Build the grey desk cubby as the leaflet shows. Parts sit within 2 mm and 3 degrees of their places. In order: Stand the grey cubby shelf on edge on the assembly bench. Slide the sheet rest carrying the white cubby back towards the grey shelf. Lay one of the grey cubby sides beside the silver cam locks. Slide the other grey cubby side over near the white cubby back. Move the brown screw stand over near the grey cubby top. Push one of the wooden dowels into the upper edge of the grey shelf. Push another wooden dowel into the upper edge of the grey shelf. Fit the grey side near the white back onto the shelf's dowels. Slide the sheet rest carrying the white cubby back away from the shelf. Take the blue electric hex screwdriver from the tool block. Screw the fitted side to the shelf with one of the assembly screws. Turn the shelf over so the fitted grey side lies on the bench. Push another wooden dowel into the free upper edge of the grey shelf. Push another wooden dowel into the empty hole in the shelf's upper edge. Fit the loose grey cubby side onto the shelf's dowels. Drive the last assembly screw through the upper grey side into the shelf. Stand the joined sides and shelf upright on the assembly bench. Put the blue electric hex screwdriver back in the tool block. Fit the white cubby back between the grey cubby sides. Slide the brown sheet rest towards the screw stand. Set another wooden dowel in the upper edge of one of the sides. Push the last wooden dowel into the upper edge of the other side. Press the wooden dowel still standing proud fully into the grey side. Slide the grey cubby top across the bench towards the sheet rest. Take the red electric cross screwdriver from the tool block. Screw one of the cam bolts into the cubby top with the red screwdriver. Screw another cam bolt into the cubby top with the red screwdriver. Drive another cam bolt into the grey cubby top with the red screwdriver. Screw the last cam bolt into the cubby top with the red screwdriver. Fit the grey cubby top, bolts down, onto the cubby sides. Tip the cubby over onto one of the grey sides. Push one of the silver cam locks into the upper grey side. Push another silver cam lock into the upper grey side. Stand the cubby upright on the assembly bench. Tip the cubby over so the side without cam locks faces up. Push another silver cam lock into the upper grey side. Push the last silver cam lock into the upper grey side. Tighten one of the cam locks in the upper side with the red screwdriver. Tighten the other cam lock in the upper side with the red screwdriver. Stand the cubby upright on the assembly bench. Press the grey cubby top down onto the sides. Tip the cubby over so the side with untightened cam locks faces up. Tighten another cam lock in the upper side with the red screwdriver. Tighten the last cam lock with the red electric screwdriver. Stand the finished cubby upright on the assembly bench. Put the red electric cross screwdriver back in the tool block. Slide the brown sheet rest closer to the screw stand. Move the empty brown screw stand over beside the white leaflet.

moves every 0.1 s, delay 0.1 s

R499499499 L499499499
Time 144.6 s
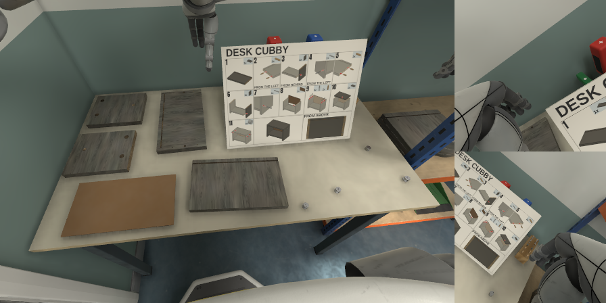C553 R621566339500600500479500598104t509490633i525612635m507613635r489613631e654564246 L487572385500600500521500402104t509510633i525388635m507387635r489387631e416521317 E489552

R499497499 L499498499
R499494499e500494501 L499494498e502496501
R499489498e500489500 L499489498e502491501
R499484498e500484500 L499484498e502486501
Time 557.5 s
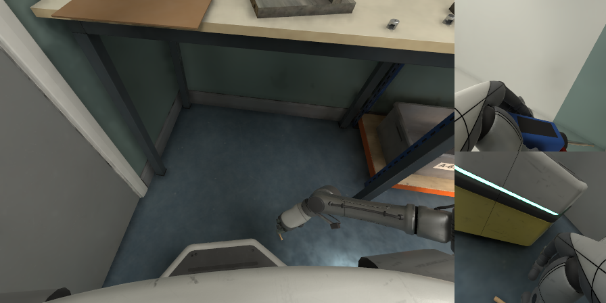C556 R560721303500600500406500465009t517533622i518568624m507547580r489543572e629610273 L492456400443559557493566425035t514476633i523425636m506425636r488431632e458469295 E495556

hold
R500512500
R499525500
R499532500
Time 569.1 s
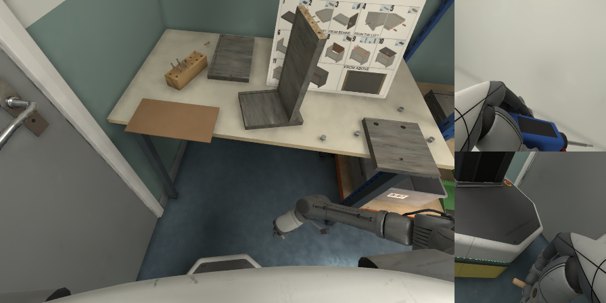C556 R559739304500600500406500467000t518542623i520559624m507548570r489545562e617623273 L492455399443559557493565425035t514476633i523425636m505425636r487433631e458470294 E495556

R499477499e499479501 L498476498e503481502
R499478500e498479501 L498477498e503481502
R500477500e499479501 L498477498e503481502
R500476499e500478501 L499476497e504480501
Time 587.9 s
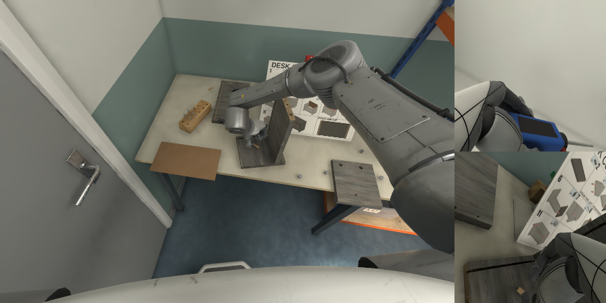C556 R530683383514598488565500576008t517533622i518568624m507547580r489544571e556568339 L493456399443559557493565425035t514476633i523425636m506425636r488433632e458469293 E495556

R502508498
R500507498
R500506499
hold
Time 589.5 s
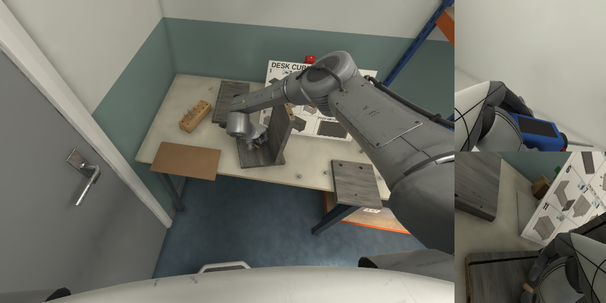C556 R531688383514598488565500576008t517533622i518568624m507547580r489544571e555573338 L493456399443559557493565425035t514476633i523425636m506425636r488433632e458469293 E495556

Rt501504500i501495500
Rt501504500i501495500
Rt501504500i500495500
Rt501504500i500495500
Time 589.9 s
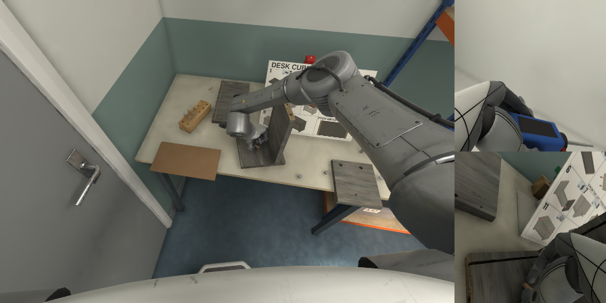C556 R531688383514598488565500576001t518537622i519563624m507547580r489544571e556573338 L493456399443559557493565425035t514476633i523425636m506425636r488433632e458469293 E495556

Rt500504501i500495500
Rt501504501i501496500
Rt500501499i500498498
Rt500504497i501495496m500500497r500500497
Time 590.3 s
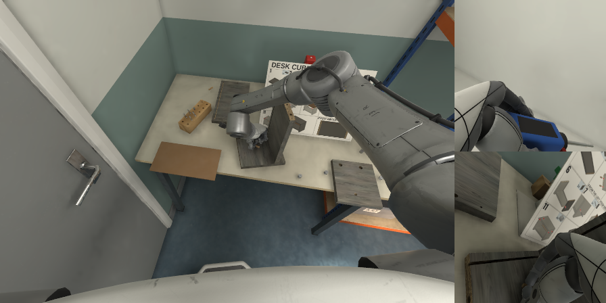C556 R531688383514598488565500576000t518541623i519558625m507547580r489544571e556573338 L493456399443559557493565425035t514476633i523425636m506425636r488433632e458469293 E495556

Ri501495497
Rt501506498m500500496r500500497
Rm500500497r500500497
Rm500500497r500500497
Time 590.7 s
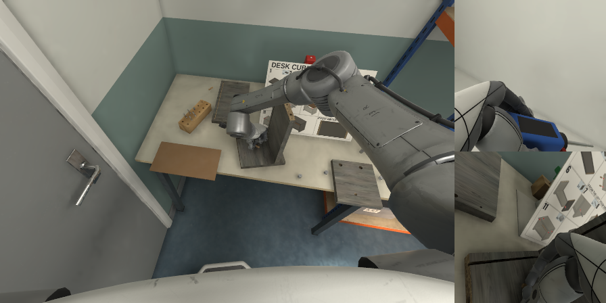C556 R531688383514598488565500576000t518540622i520558624m507547577r489544568e556573338 L493456399443559557493565425035t514476633i523425636m506425636r488433632e458469293 E495556

Rm500500497r500500497
R498500498m500500497r500501497
R497499498
R493498498500498500500m500500497r500501498
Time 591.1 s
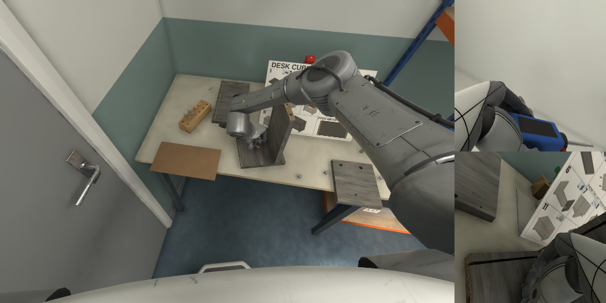C556 R531688383514598488565500576000t518541622i520558624m507547573r489544565e555573338 L493456399443559557493565425035t514476633i523425636m506425636r488433632e458469293 E495556

R490498498500495500500
R487498497501493499500
R486498496501493499500m500501499r500501499
R487499497500493500500
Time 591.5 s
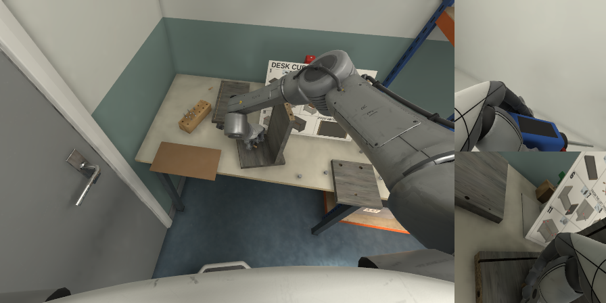C556 R527688383515598489560500580000t518541622i520558624m507547570r489545563e553572338 L493456399443559557493565425035t514476633i523425636m506425636r488433632e458469293 E495556

R491500498500494500500
R495500498500496500500
R497500498
hold
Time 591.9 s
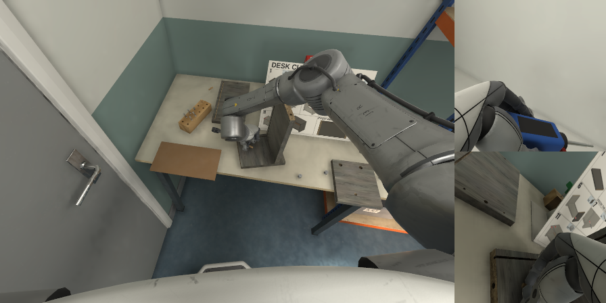C556 R523688382516598490553500584000t518541622i520558624m507548570r489546562e551572338 L493456399443559557493566425035t514476633i523425636m506425636r488433632e458469293 E495556

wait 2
Rt500503499i500497499
Rt500501500i500499500
Rt500499500i500501500
hold
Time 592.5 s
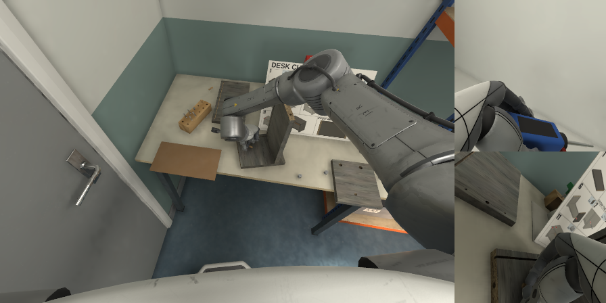C556 R523688383516598490553500585000t518541622i520558624m507548570r489546562e551572338 L493456399443559557493565425035t514476633i523425636m506425636r488433632e458469294 E495556

Rt500498500i500502500
Rt500498500i500502500
Rt499495500i499506500
Rt499493500i499511500m500499505r500498504
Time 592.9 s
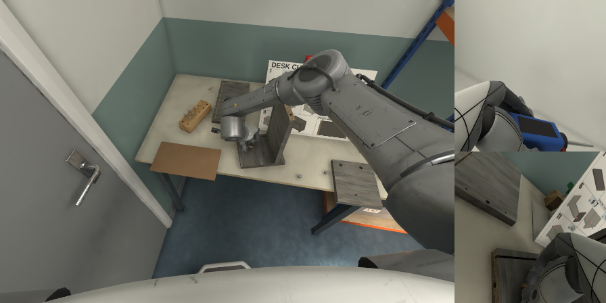C556 R523688382516598490553500585000t518539622i520560624m507548570r489546562e551572338 L493456399443559557493565425035t514476633i523425636m506425636r488433632e458469293 E495556

Rt499495500i498509500m499499507r500499506
Ri499504500m499499508r500499506
Rr500499505
Ri500499500r500499504
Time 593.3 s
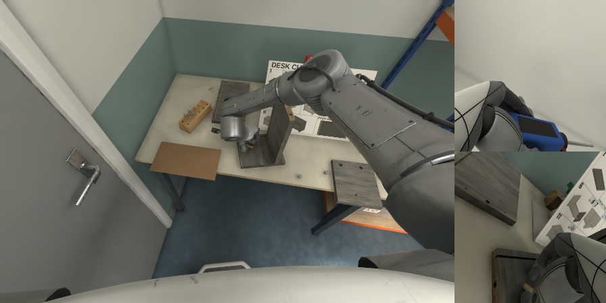C556 R523688382516598490553500585009t517533622i518570624m507547576r489545567e551572338 L493456399443559557493565425035t514476633i523425636m506425636r488433632e458469293 E495556

Rm500500502
hold
hold
hold
R501498498501499502500
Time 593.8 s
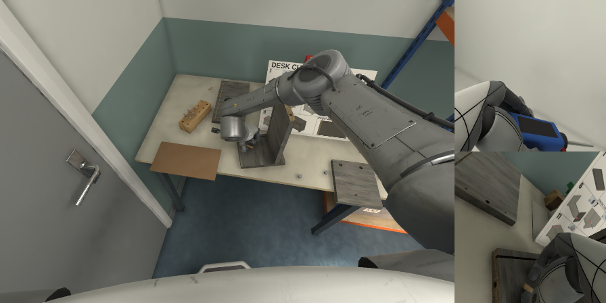C556 R523688382516598490553500585008t517533622i518569624m507546580r489544571e551572338 L493456399443559557493565425035t514476633i523425636m506425636r488433632e458469293 E495556

R503496497502498503500
R505496496503497505500
R506498495504496507500
R508499494506495509500
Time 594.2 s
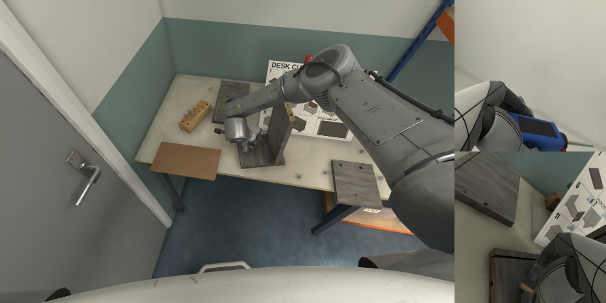C556 R525687382511599493551500586008t517533622i518569624m507546580r489544571e554570339 L493456399443559557493565425035t514476633i523425636m506425636r488433632e458469293 E495556

R508500494506495510500
R505500495504496507500
R502500497
R499500498500500501500
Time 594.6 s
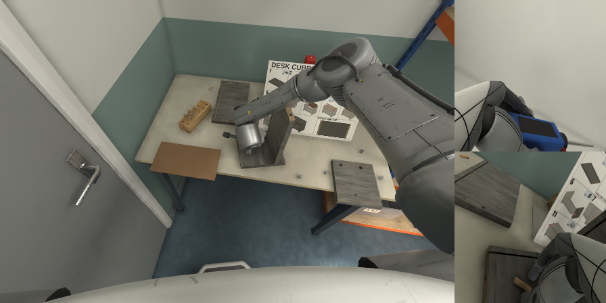C556 R526688380500600500545500589008t517533622i518569624m507546580r489544571e562567340 L493456399443559557493565425035t514476633i523425636m506425636r488433632e458469293 E495556

hold
hold
R500498499
hold
hold
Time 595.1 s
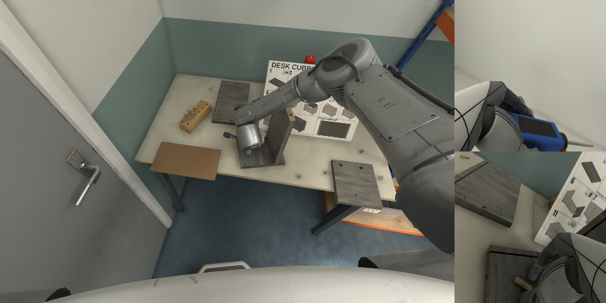C556 R527688380500600500545500589008t517533622i518569624m507546580r489544571e563567339 L493456399443559557493565425035t514476633i523425636m506425636r488433632e458469293 E495556

hold
R499500499
hold
R499500498
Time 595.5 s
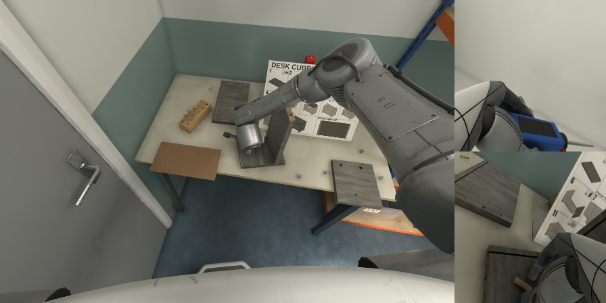C556 R527688380500600500545500589008t517533622i518569624m507546580r489544571e562567339 L493456399443559557493565425035t514476633i523425636m506425636r488433632e458469293 E495556

R500500498i500499500
hold
hold
hold
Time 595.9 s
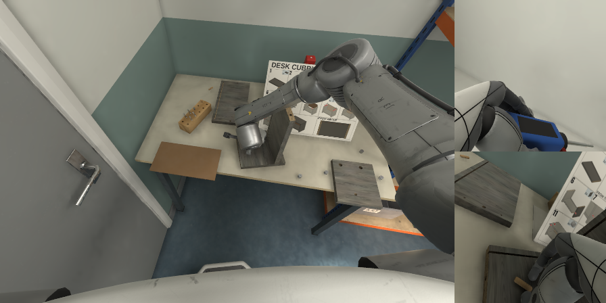C556 R527688380500600500545500589008t517533622i518568624m507546580r489544571e562567339 L493456399443559557493565425035t514476633i523425636m506425636r488433632e458469293 E495556

Rt500502500i500498500
Rt501505500i501495500
hold
Rt501505500i500495500
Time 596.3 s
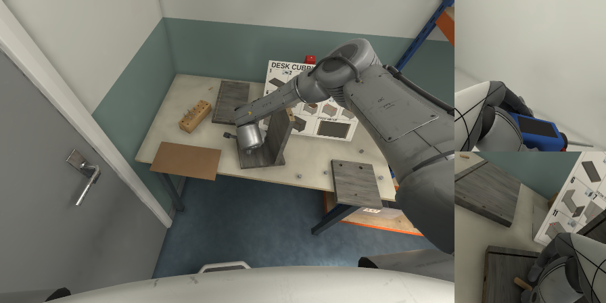C556 R527688380500600500545500589004t517536622i519565624m507546580r489544571e562567339 L493456399443559557493565425035t514476633i523425636m506425636r488433632e458469293 E495556

Rt501505500i500496500
Rt501505500i500496500
Rt501505500i501496500
Rt501505500i501496500
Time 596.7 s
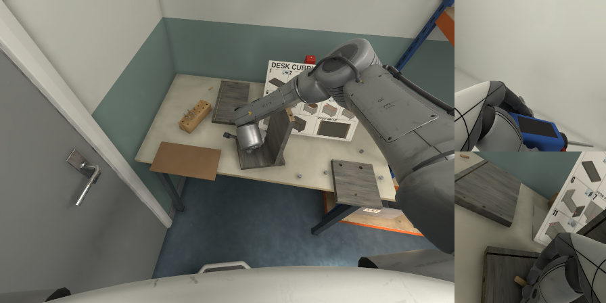C556 R527688380500600500545500589000t518541623i519561623m507546580r489544571e562567339 L493456399443559557493565425035t514476633i523425636m506425636r488433632e458469293 E495556

Rt500502499i500498499
Rt500504498i500496498m500500497r500500497
R499499499
Rt501506498i501495498m500500496r500500497
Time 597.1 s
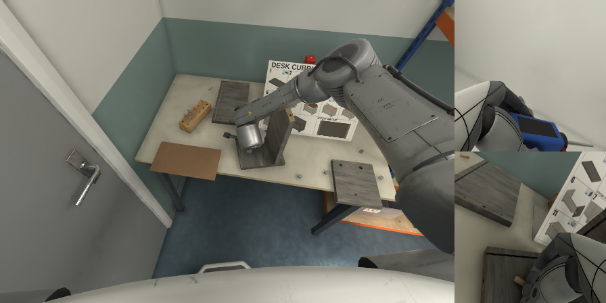C556 R527688380500600500545500589000t518542622i519560623m507547578r489544570e562567340 L493456399443559557493565425035t514476633i523425636m506425636r488433632e458469293 E495556

R499499499m500500497r500500497
Rm500500497r500500497
Rm500500497r500500497
Rm500500497r500501497
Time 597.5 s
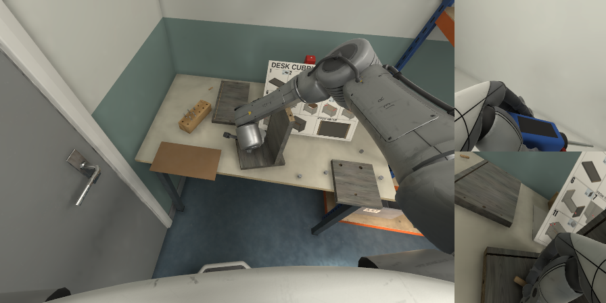C556 R527688380500600500545500589000t518543622i520560623m507547574r489544566e562567340 L493456399443559557493565425035t514476633i523425636m506425636r488433632e458469294 E495556

hold
R499498499m500501497r500501498
R499496499
R498493499m500501498r500501498
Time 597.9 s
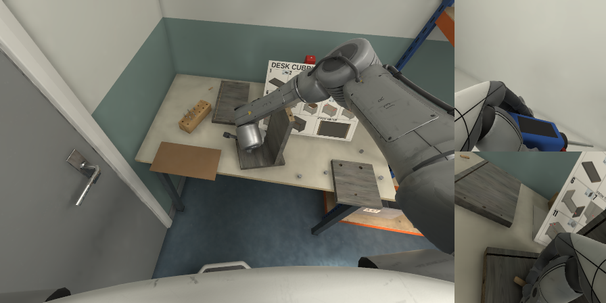C556 R526688380500600500545500589000t518543622i520560623m507547571r489545563e562567340 L493456399443559557493565425035t514476633i523425636m506425636r488433632e458469293 E495556

R498490498
R498489498
R498489498
R498490499
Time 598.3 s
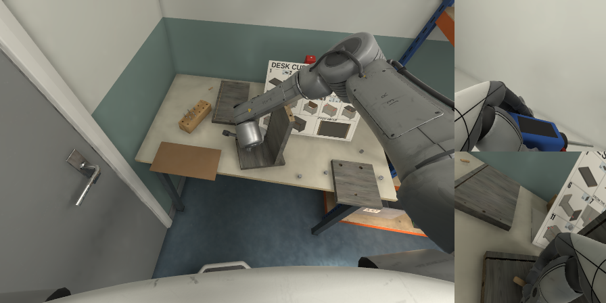C556 R526685380500600500545500589000t518543622i520560623m507548569r489546561e563565340 L493456399443559557493565425035t514476633i523425636m506425636r488433632e458469293 E495556

R497490499
R497490498
R498493498
hold
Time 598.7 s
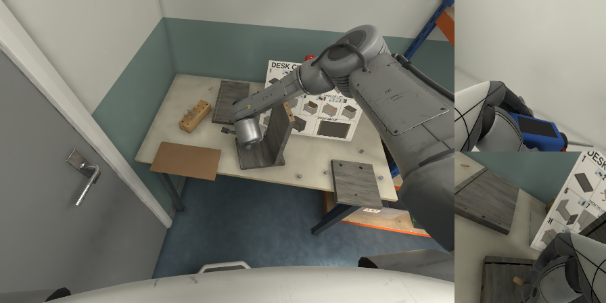C556 R525681380500600500545500589000t518543622i520560623m507548569r489546561e563562340 L493456399443559557493565425035t514476633i523425636m506425636r488433632e458469293 E495556

hold
R495484498
R490469498500501500500
R486457498498503501500
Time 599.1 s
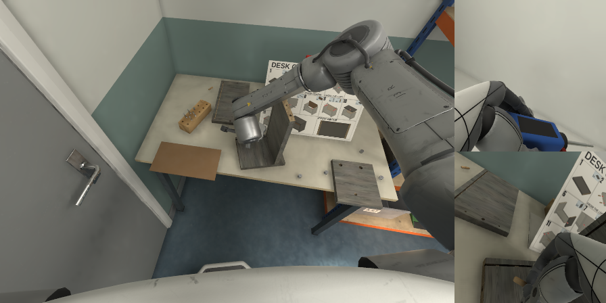C556 R524677380500600500545500589000t518543622i520560623m507548569r489546561e563560341 L493456399443559557493565425035t514476633i523425636m506425636r488433632e458469293 E495556

R487454498495506503500
R489456499493510505500
R492460500491513506500
R494465500490514507500
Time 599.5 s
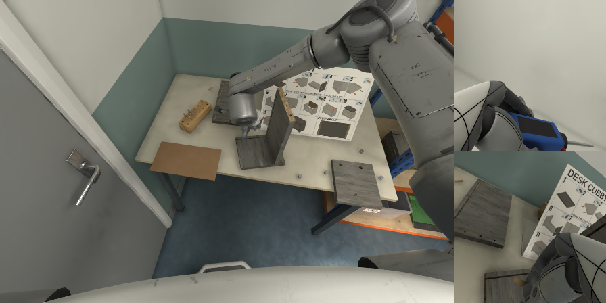C556 R519660380494600494554508583000t518543622i520560623m507548569r489546561e566547342 L493456399443559557493566425035t514476633i523425636m506425636r488433632e458469293 E495556

R496467501490514507500
R496468501490514507500
R495468500490514507500
R495469499490514507500
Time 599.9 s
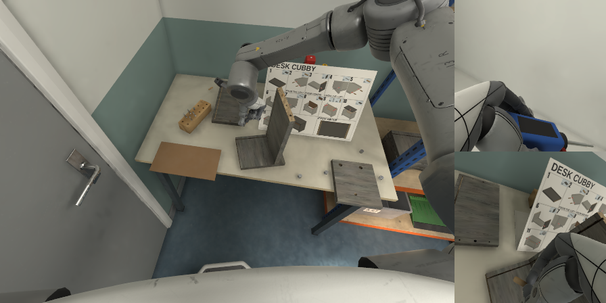C556 R517646380482597482568525569000t518543622i520560623m507548569r489546561e572541341 L493456399443559557493565425035t514476633i523425636m506425636r488433632e458469293 E495556

R496469499490514507500
R496470499490514507500
R496470500490514508500
R495470499490514508500
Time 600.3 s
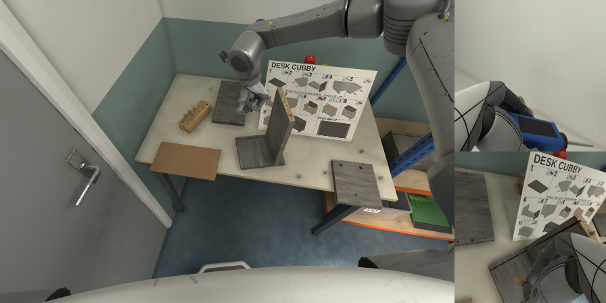C556 R514634379468591474577541549000t518543622i520560623m507548569r489546561e577538340 L493456399443559557493566425035t514476633i523425636m506425636r488433632e458469293 E495556

R496470499490514507500
R496470499491513507500
R496471498491513507500
R498474498490514507500
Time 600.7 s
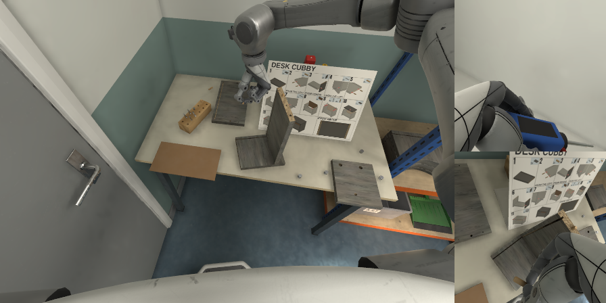C556 R512621379454583470579554527000t518543622i520560623m507548569r489546561e581536338 L493456399443559557493565425035t514476633i523425636m506425636r488433632e458469293 E495556

R501477497490514507500
R504481496490513508500
R507484496490513508500
R509488495490513508500
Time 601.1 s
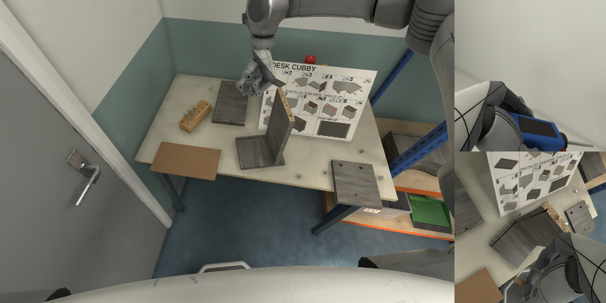C556 R513612379439573469576564503000t518543622i520560623m507548569r489546561e586537337 L493456399443559557493565425035t514476633i523425636m506425636r488433632e458469293 E495556

R512492494489513508500e516509495 L499501497
R512493494489512508500 L502513495500503502500
R512493494490512508500 L505527493499506503500
R512493494490513509500 L506537491499508504500
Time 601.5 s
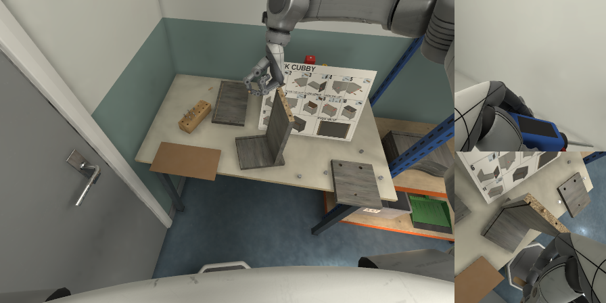C556 R517609377426561471567571479000t518543622i520560623m507548569r489546561e593539335 L494460398443558559489565425035t514476633i523425636m506425636r488433632e456468293 E495556

R512493494490513509500 L507541491499509504500
R512493494490512508500 L509543490498509504500
R512494493490512508500 L510543491498509504500
R513494493490513508500 L509542491498509504500
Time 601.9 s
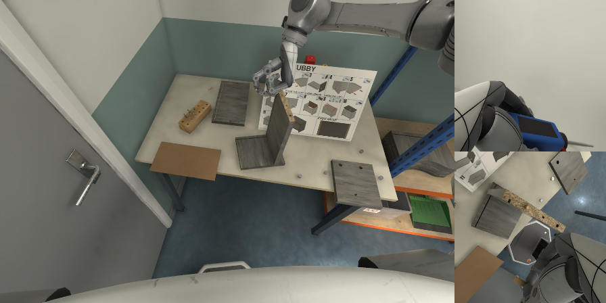C556 R522606376415549478553574458000t518543622i520560623m507548569r489546561e603543331 L498478396448556565476563426035t514476633i523425636m506425636r488433632e446468294 E495556

R513493493490513509500 L509543491498509505500
R512493493490513509500 L509542491498509505500
R511493492489512509500 L508543491498509504500
R511493493490512508500 L508542491498509504500
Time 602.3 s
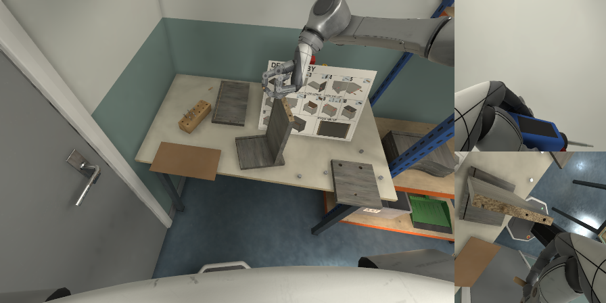C556 R527603374407535489534571439000t518543622i520560623m507548569r489546561e612548325 L502496393453553570462560429035t514476633i523425636m506425636r488433632e441470296 E495556

R511494493490513508500 L508543491498509504500
R511495493490513508500 L508543491497510504500
R511497492490513508500 L508541490497510504500
R510499492491513509500 L507542490497510504500
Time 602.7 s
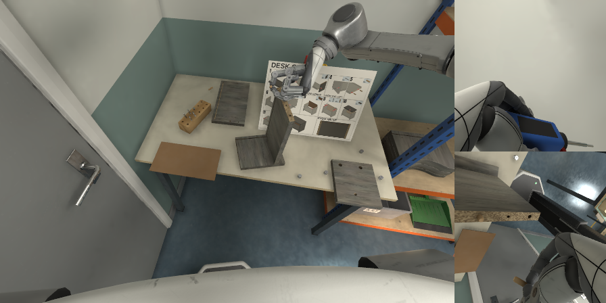C556 R532600372403524502514564424000t518543622i520560623m507548569r489546561e620551319 L507514391460553575449555434035t514476633i523425636m506425636r488433632e438473300 E495556

R509501492491514509500e517509483 L506542489497511503500
R509502493492514508500 L504543489496511502500
R509503493492514508500 L503542489495511502500
R508504493492514508500 L502542489494511503500
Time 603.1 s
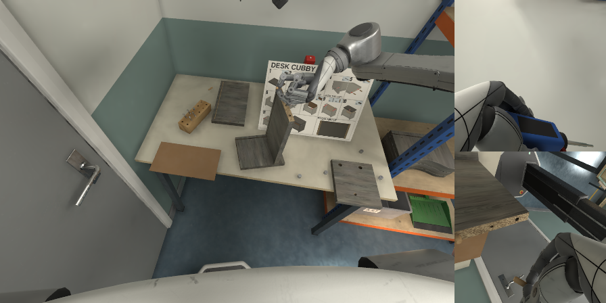C556 R536601371403514519491554416000t518543622i520560623m507548569r489546561e628554311 L510533387469555578437549440035t514476633i523425636m506425636r488433632e435478304 E495556

R508505493492514508500 L501541488493511504500
R509505493492514508500 L500541487491510504500
R508504493492514508500 L499542487490510504500
R508504493492515508500 L498542487489510504500
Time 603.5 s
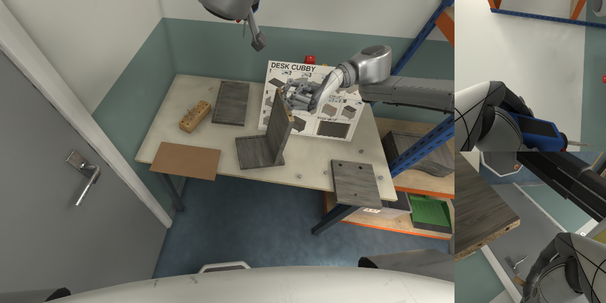C556 R540603370408507537469541415000t518543622i520560623m507548569r489546561e635558303 L511551383477562575426539446035t514476633i523425636m506425636r488433632e431484309 E495556

R507504493492515508500 L498541488489510504500
R508504493492514508500 L498541488489510504500
R508504493492514508500 L498541487490510505500
R508503494492515509500 L498541487490509505500
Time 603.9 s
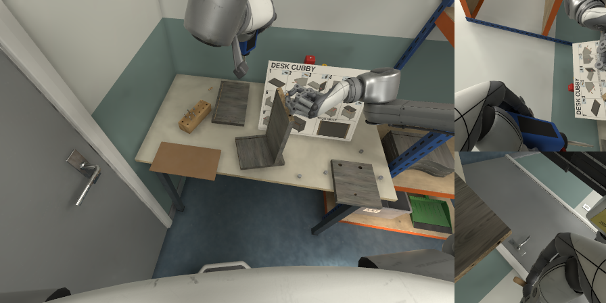C556 R544605368417503555448527419000t518543622i520560623m507548569r489546561e641562293 L511569378484571568416526452035t514476633i523425636m506425636r488433632e428490313 E495556

R507503493492514509500 L499541488489509504500
R507503493493513507500 L499541488489510504500
R506504494494512506500e506506485 L498541488489510504500
R504505495495510506500 L498541488490510505500
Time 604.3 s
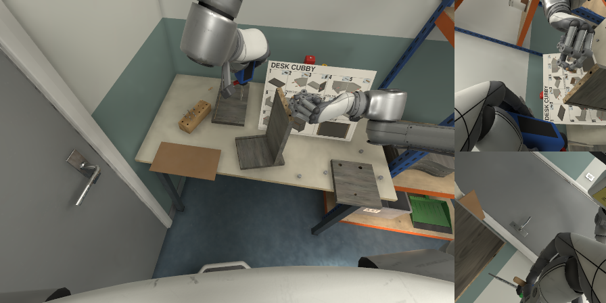C556 R548606367429502570430511429000t518543622i520560623m507548569r489546561e645565284 L511588374487580559409514461035t514476633i523425636m506425636r488433632e427496317 E495556

R502506496496508505500 L498541488490510505500
R501509497 L499538488490509504500e520509507
R500511498499502501500 L499534490491508503500e523505505
R499512498 L499526492493506503500e523503503
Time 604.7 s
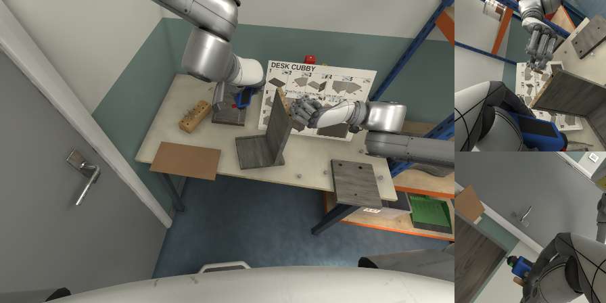C556 R550610367435502576424504435000t518543622i520560623m507548569r489546561e646568280 L512605369489587548404503473035t514476633i523425636m506425636r488433632e432501320 E495556

R499510498 L499519493495505502500e520502502
R499506498 L499509495497503501500
hold
hold
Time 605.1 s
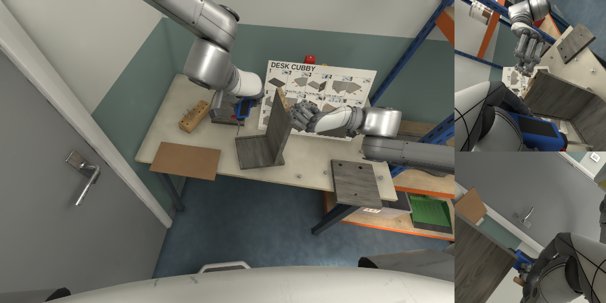C556 R550614366436502577423503436000t518543622i520560623m507548569r489546561e645571280 L511612367490589543402499479035t514476633i523425636m506425636r488433632e438502320 E495556

hold
hold
L499499498
R499499499499500501500
R499501499497500503500
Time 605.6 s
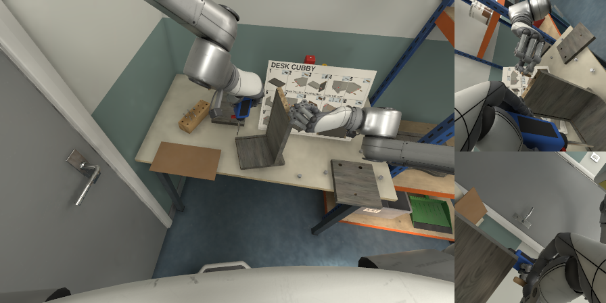C556 R550614366436502577424503436000t518543622i520560623m507548569r489546561e646571280 L512612367490590543402499479035t514476633i523425636m506425636r488433632e438501320 E495556

R499503499495500505500
R499504499495500506500
R500503499496500505500
hold
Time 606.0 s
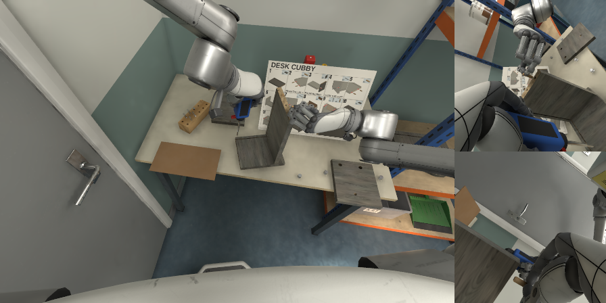C556 R550615367435502576424494436000t518543622i520560623m507548569r489546561e645573280 L512612367490590543402499479035t514476633i523425636m506425636r488433632e438501321 E495556

R499500498
hold
hold
Lr501505499
hold
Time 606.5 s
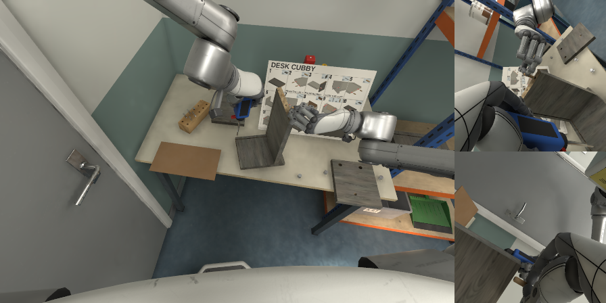C556 R550616367435503576424492436000t518543622i520560623m507548569r489546561e645574280 L512612367490590543402499479035t514476633i523425636m506425636r488433632e438501321 E495556

hold
R499500498 Lm499522492r501503499
R499501498
R499501498
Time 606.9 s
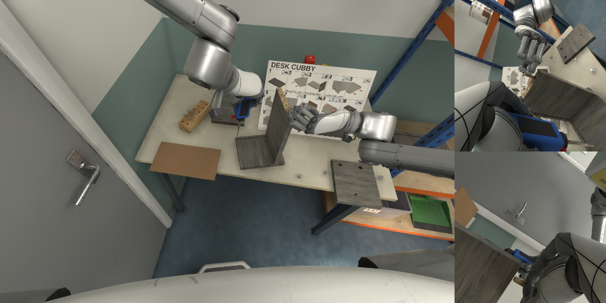C556 R550616366435503576424492436000t518543622i520560623m507548569r489546561e645574280 L512612367490590543402499479035t514476633i523425636m506424637r488432632e438501321 E495556

R499500498
hold
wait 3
R499500499
hold
